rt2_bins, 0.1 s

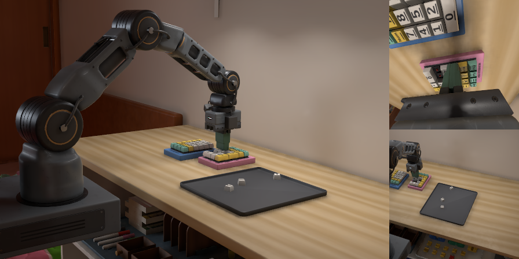R 600 76 48, 1 0 -100, 100 1 1, 0. Base. Camera -307 -1103 407, 55 81 -21, 83 -56 2

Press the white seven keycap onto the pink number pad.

0 128 128 129 128 128 128 254 128 128 128
